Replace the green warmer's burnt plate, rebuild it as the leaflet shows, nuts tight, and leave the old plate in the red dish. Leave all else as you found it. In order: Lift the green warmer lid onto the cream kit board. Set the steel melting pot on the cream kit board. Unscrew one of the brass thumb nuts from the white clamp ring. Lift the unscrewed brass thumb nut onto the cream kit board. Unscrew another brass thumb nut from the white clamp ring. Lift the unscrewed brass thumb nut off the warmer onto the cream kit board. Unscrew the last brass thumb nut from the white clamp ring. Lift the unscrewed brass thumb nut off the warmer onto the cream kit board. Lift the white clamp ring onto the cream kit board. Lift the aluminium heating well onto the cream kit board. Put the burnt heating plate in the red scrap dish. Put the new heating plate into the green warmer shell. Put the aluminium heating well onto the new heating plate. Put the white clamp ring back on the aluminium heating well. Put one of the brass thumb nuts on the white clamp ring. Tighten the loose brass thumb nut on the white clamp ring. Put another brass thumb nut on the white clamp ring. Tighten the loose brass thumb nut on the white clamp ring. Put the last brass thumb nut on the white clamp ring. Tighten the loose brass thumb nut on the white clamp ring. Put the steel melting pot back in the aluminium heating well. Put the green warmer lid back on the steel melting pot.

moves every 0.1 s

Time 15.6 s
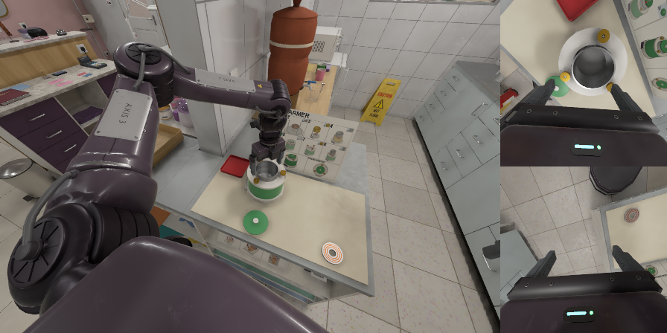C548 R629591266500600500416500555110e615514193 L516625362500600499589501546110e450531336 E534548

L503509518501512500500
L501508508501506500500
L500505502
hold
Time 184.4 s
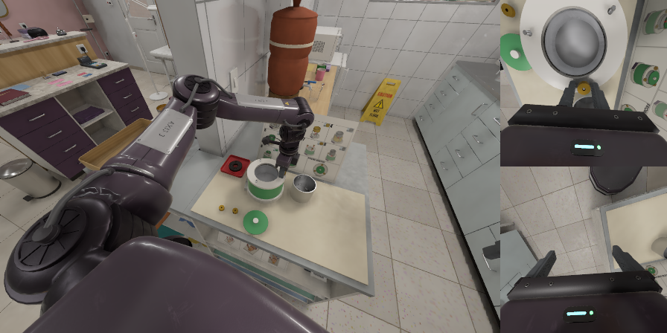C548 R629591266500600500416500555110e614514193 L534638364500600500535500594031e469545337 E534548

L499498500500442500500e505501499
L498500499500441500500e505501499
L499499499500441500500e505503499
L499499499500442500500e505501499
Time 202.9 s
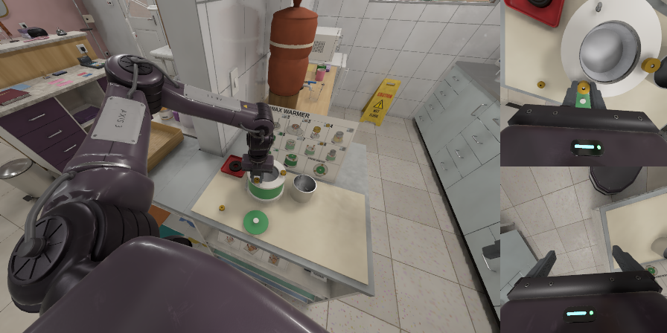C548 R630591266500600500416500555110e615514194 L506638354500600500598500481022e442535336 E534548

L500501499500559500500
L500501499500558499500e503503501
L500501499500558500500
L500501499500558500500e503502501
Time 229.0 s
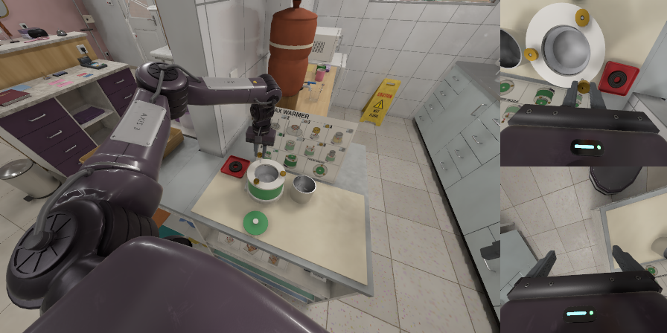C548 R629592266500600500416500555110e615515193 L511630382500600500402500520022e453539337 E534548

L505509505501488500500
hold
L499500499500499499500
hold
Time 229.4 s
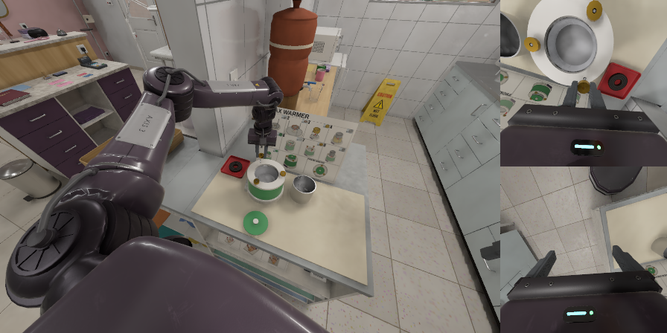C548 R629592266500600500416500555110e615515193 L512632383500600500401500513022e456541338 E534548

L499500498500500500500
L499500499
hold
hold
hold
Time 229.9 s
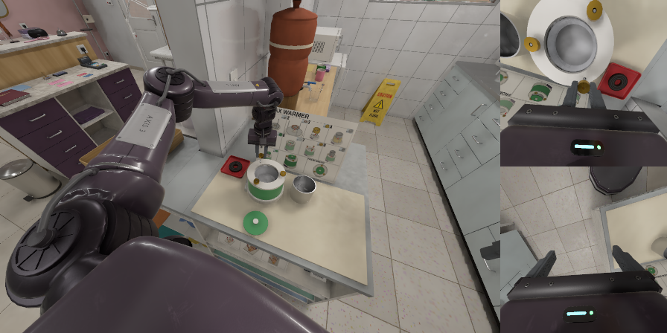C548 R629592266500600500416500555110e615515193 L512632383500600500401500513022e456541338 E534548

hold
hold
L498499498
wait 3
L499500499
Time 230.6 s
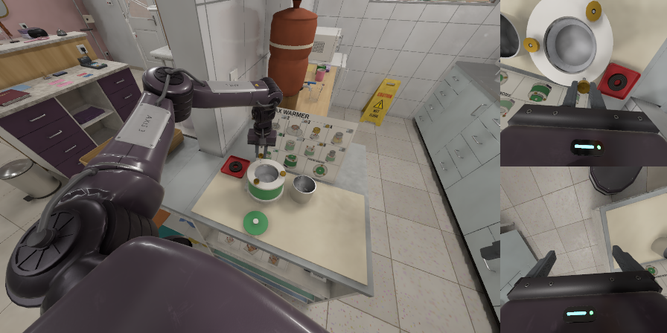C548 R629592266500600500416500555110e615515193 L511632383500600500401500513022e455541338 E534548

L499502499
L499505499
L498505499
L498504499
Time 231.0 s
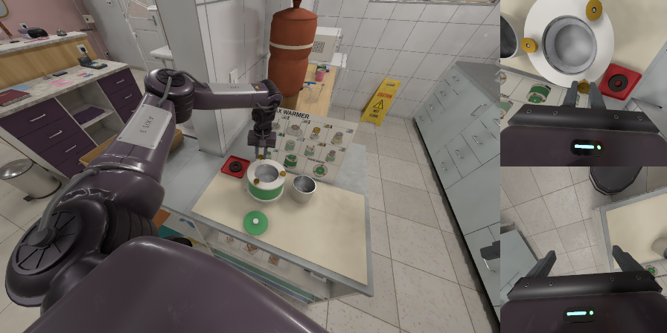C548 R629592266500600500416500555110e615515193 L511634383500600500401500514022e455542338 E534548

L499504499
L499505499
L499505499
L499505499
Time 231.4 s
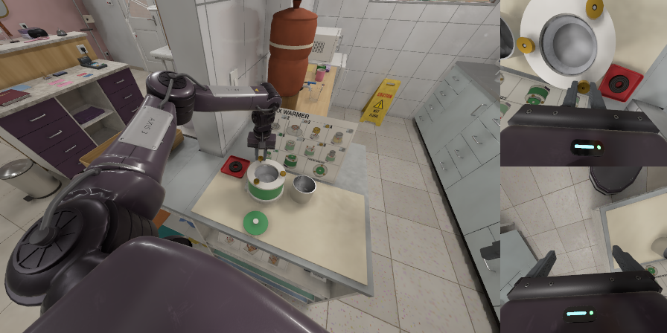C548 R629592266500600500416500555110e615515193 L511636383500600500401500513022e456544338 E534548

L499505499
L499505499
L499504499
hold
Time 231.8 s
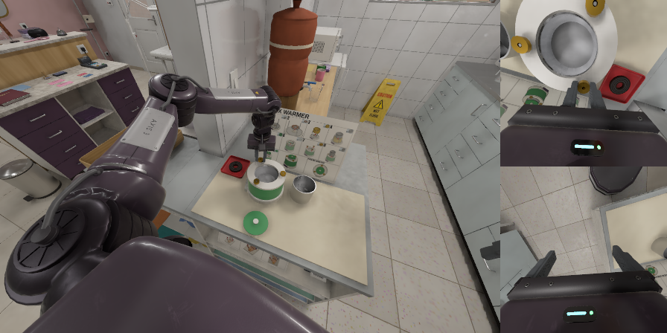C548 R629592266500600500416500555110e615515193 L511639383500600500401500513022e456545338 E534548

L499500498
hold
hold
L500500498500515500504
L500500498500532500500
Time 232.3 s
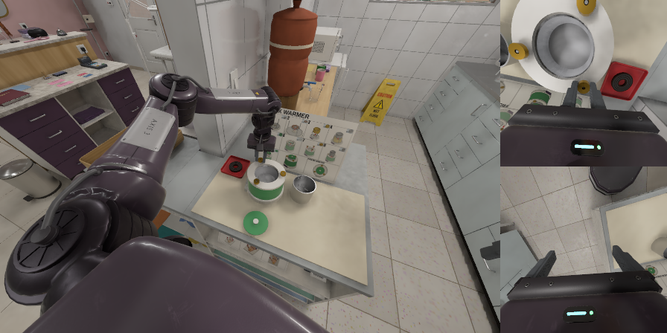C548 R629592266500600500416500555110e615515193 L511639383500600500404500529022e457544338 E534548

L500500498500546500500e509492499
L499500498500555500500
L499500498500558500500
L499500498500558501500e507499499
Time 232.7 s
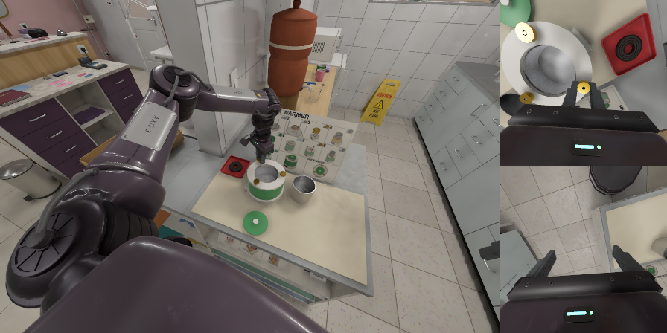C548 R629592266500600500416500555110e615515193 L511639383500600500457500590022e458541338 E534548

L499500498500558500500
L499500498500558500500e505502500
L499500498500558500500e505506501
L499500499500558500500
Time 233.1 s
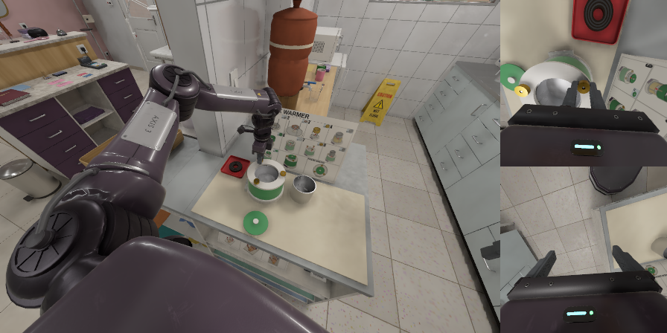C548 R629592266500600500416500555110e615515193 L511639383500600500543500590022e458540338 E534548

L499500499500559500500e506502500
L499500499500558500500e504504500
L499500499500558500500e504503500
L499500499500558500500
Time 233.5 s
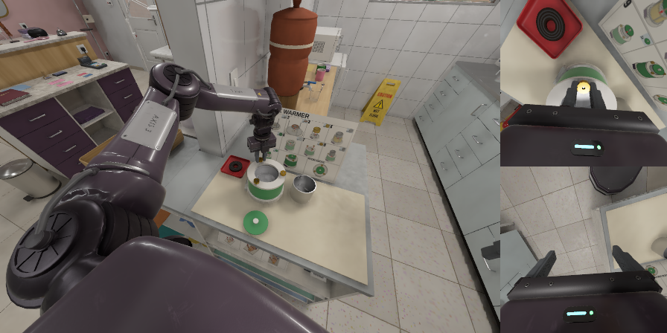C548 R629591266500600500416500555110e615515193 L511638383500600500597500523022e458540338 E534548

L500500499500558500500e505502500
L500500499500559500500e503506501
L500500499500559500500
L500500499500558500500e505502500
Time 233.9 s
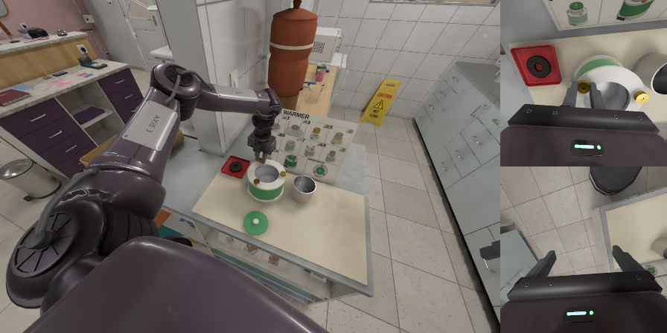C548 R629592266500600500416500555110e615515193 L511639383500600500578500438022e459540338 E534548

L500500499500558500500e503504500
L500500499500558500500e504503500
L500500499500558500500
L500500499500558500500e504502500
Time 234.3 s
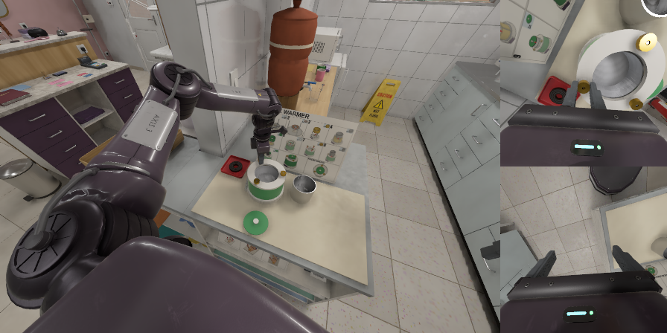C548 R629591266500600500416500555110e615515193 L511639384500600500512500401022e459539338 E534548

L500500499500559500500e503506501
L500500498500554500510
L500500498500532500509
L500500498500507500500
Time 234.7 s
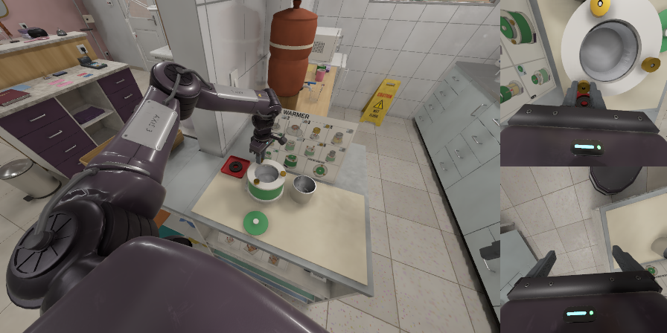C548 R629592266500600500416500555110e615515193 L511639383500600500442500418022e459539337 E534548

L500500498500485500500
L500500498500468500500
L498500500500454500500
L498499500500446499500
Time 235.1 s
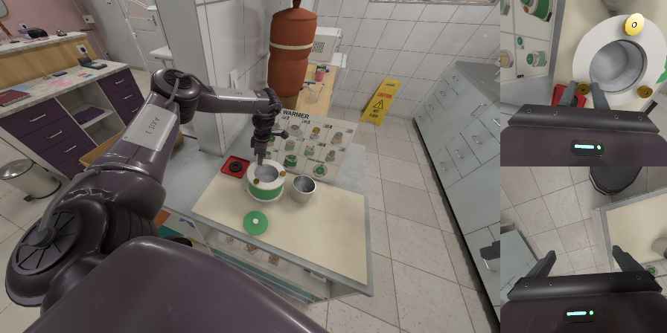C548 R629592266500600500416500555110e615515193 L511639383500600500494500400031e458542338 E534548

L498499499500443500500
L498499499500442500500
L499500499500442500500
L499500499500442500500e504506500
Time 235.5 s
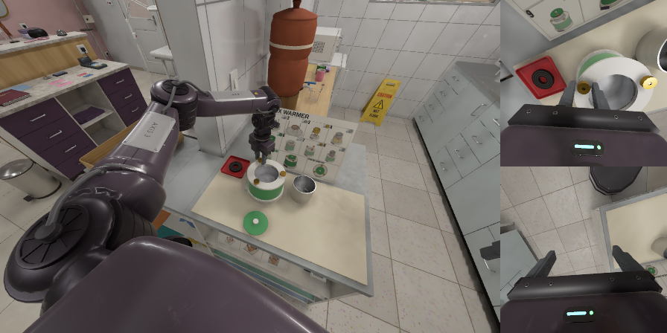C548 R629592266500600500416500555110e615515193 L511639383500600500573500432031e456548338 E534548

L499499498500442500500e504499500
L500498498501442500500
L499499499500441500500e505501500
L498500499500441500500e505499500
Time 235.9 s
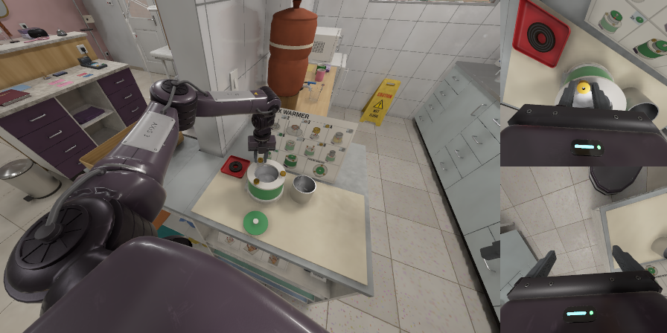C548 R629592266500600500416500555110e615515193 L511639383500600500599500516031e456547338 E534548

L499499499500442500500e505499500
L499500499500442500500e505500500
L499499499500442500500
L499499498500442500500e504503500
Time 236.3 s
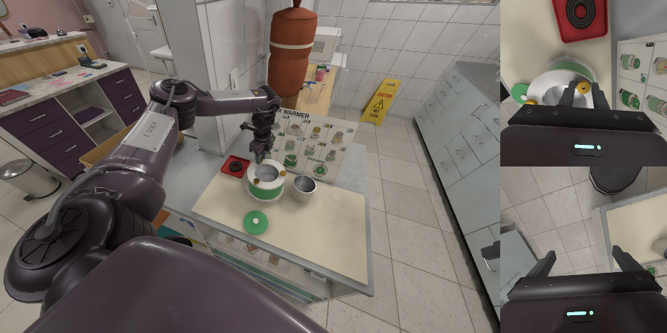C548 R629591266500600500416500555110e615515193 L511639383500600500550500587031e456547338 E534548

L499500499500442500500e506500500
L499499499500442500500e505499500
L499499499500442500500e505500500
L499499499500442500500e505503500
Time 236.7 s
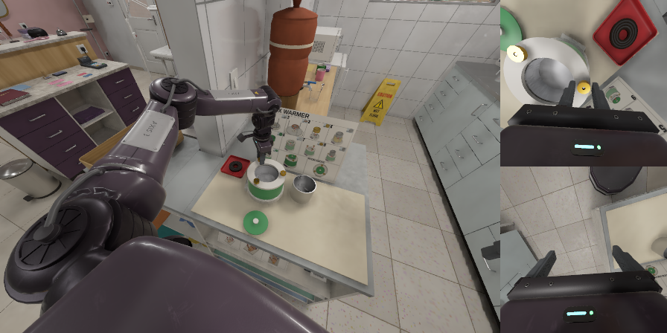C548 R629591266500600500416500555110e615515193 L511639383500600500464500593031e456547338 E534548

L499499499500442500500e505501500
L499500498500441500500
L499499498500442500500e505501500
L498500499500446500485
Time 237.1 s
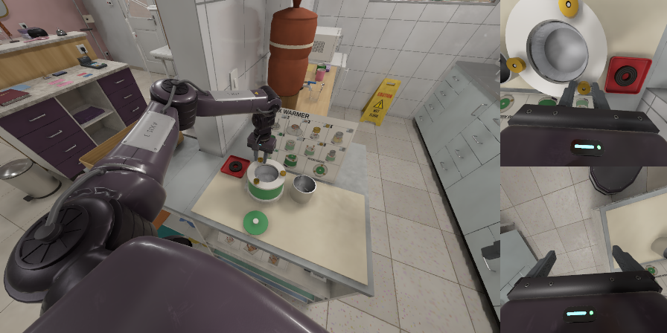C548 R629591266500600500416500555110e615515193 L511639383499600500405499531031e456548338 E534548

L499499500500468499500
L498500499500493500500
L499499499500515500500
L499499498500532500500e508494499
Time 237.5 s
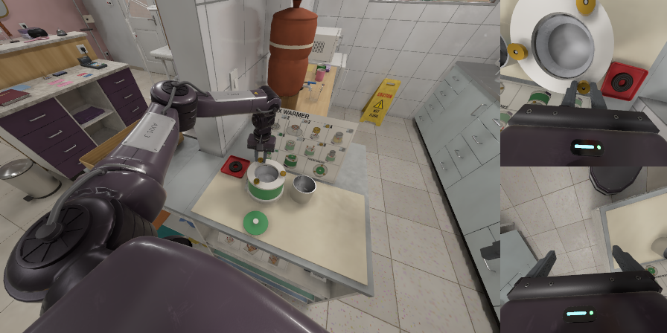C548 R629592266500600500416500555110e615515193 L511639383500600500404500529024e456548338 E534548

L500499498500545500500
L500499498500554500500
L499499498500558500492e507490499
L499499498500558500500
